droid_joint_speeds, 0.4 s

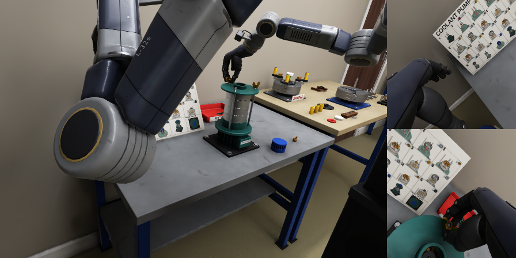R joints 38 62 -82 87 42 -64 35, 582 -118 260, 0 0 -100, 97 25 0, 10, tips 16 33 124, 24 59 126, 6 58 126, -10 43 56, -22 42 51. L joints 92 41 -67 127 47 -95 8, 383 329 336, 0 0 -100, -100 0 0, 96, tips 15 12 123, 21 -106 124, 4 -106 125, -13 -107 122, -28 -104 102. Torso joints 708. Base. Camera -221 424 491, 81 -40 -43, -41 -91 8

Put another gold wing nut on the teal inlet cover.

[0.00, 0.00, 0.00, 0.00, 0.00, 0.00, 0.00, 0.71, 0.000, -0.018, 0.000, 0.001, 0.028, -0.001, 0.000, 0.029, 0.000, 0.000, -0.006, 0.006, 0.000, -0.004, 0.004, 0.00, 0.00, 0.00, 0.00, 0.00, 0.00, 0.00, 0.00, 0.000, 0.000, 0.000, 0.000, 0.000, 0.000, 0.000, 0.000, 0.000, 0.000, 0.000, 0.000, 0.000, 0.000, 0.000, 0.000, 0.000, 0.000, 0.000]
